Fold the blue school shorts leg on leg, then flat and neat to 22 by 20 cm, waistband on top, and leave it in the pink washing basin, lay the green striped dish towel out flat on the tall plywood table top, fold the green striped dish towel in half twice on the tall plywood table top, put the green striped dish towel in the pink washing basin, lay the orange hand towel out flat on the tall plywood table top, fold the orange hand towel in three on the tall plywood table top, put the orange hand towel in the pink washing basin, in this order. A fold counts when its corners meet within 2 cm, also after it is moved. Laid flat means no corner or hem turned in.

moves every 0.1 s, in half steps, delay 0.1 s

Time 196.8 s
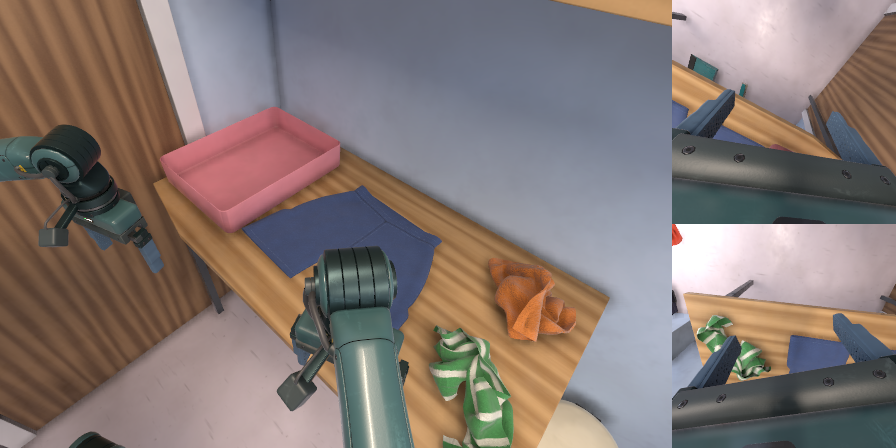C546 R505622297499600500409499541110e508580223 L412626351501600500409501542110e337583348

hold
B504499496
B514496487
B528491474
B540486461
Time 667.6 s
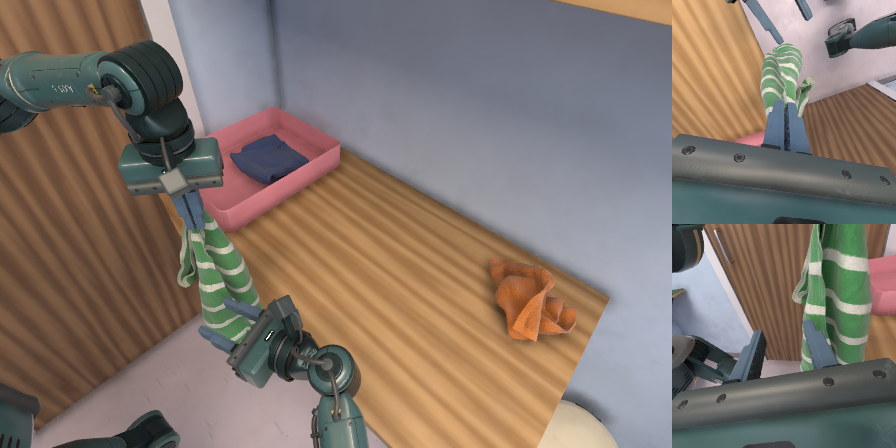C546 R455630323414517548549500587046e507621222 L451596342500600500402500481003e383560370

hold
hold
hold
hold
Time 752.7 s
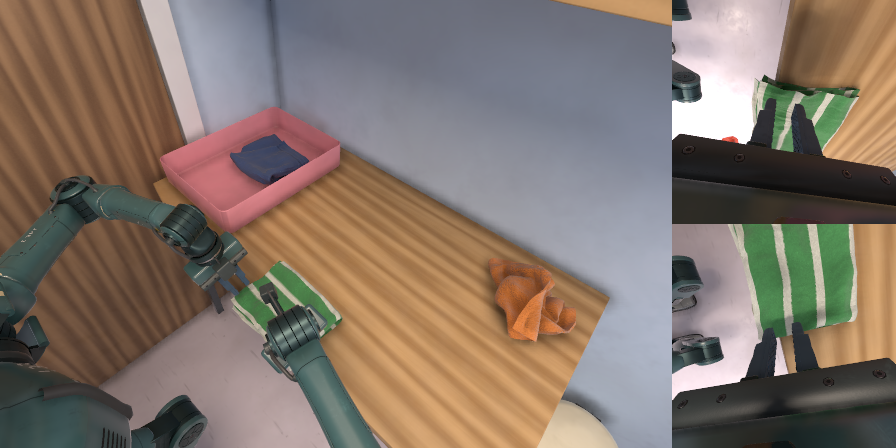C546 R483668329493593537568477569020e519618241 L449668362528596504568477569020e366630390

B458500499
B458500499
B469500500
B486500500
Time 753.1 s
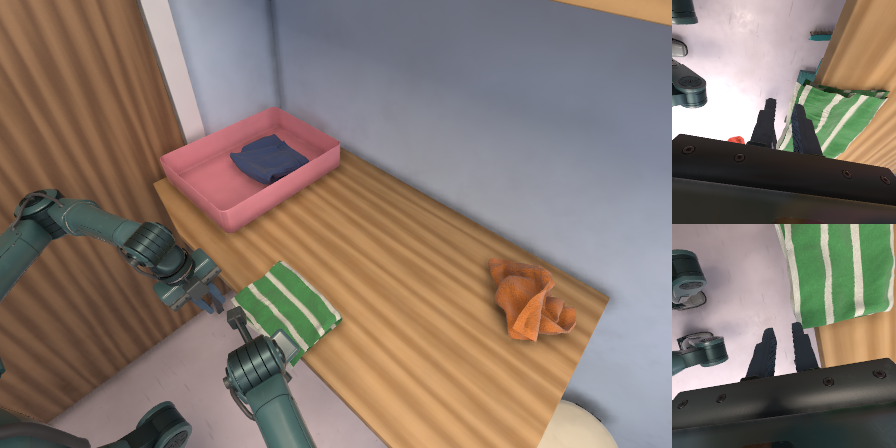C546 R471667317494592538568476569020e508618229 L438667349529596505568476569020e355630379

hold
hold
hold
hold
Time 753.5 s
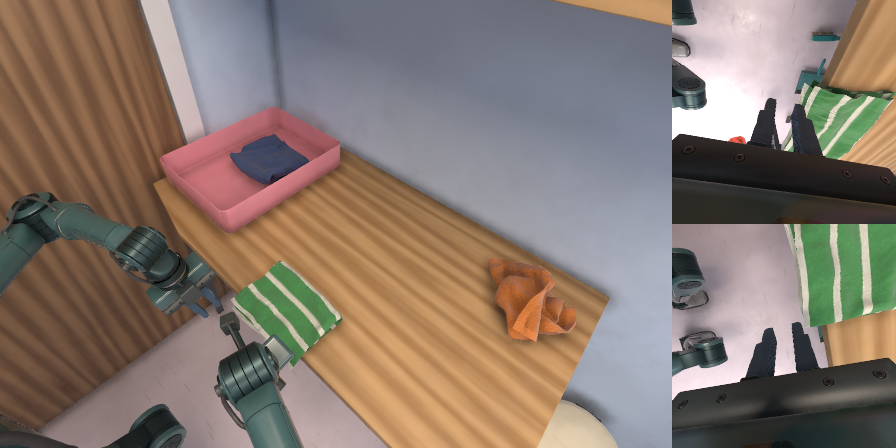C546 R471668317494592538568477569020e507618229 L438668349529596505568476569020e355630378

hold
hold
R500510500e500510500 L500510500e500510500
R500524500e500524500 L500524500e500524500
R500542500e500540500 L500542500e500540500
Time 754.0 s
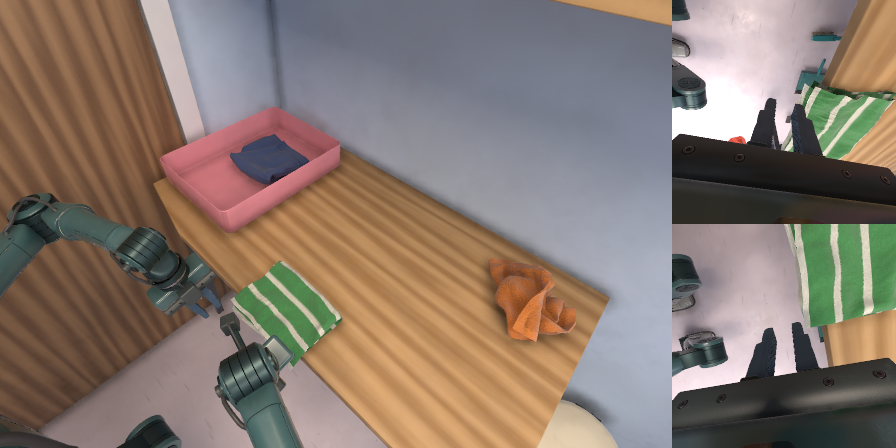C546 R471670317494593537568477569020e507620229 L438670349529596505568476569020e355632378

R500552500e500548500 L500552500e500548500
R500554500e500550500 L500554500e498550499
R500552500e500550500 L500552500e500550500
R500546500e500548500 L500546500e500548500
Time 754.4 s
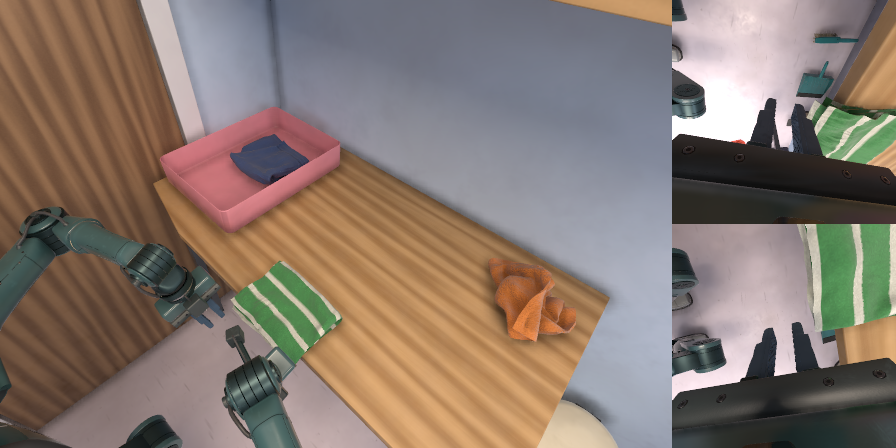C546 R471681317494593537568477569020e507630229 L438681349528596505568476569020e355643378

R500542500e500544500 L500542500e500544500
R500528500e500536500 L500530500e500536500
R500512500e500520500 Le500518500
Re499508502
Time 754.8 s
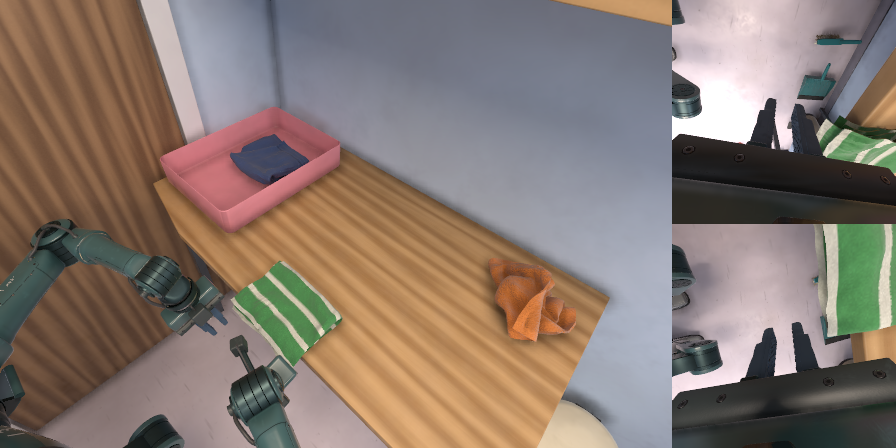C546 R471688317494592537568477569020e507638229 L438688349529596504568476569020e355650378

hold
R500502500
hold
R500502500500500500504 L500500500501500498504
R500500500505500496500 L499498502503500495500
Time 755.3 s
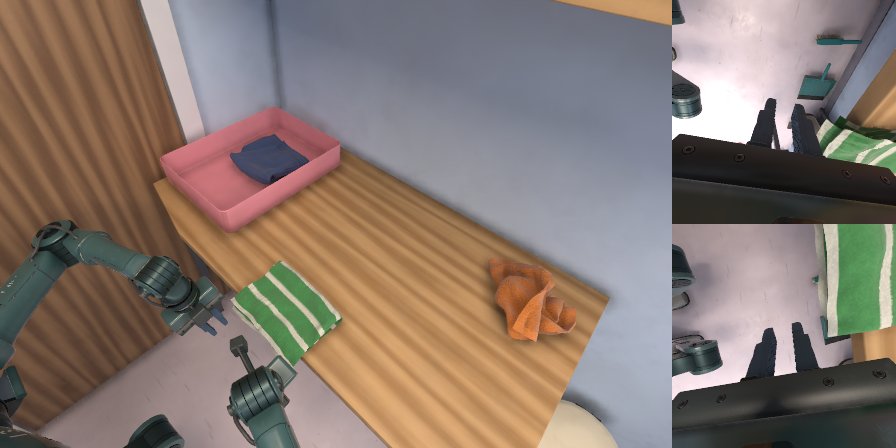C546 R471688317494592538568477569020e507638229 L438688349529596505568476569020e355650378

R502498501512498491513 L500496504507502488513
R502496504520498486500 L500492507512502479500
R503494507526498483519 L501488510518504474510
R505492508530496481500 L503486511520504470500
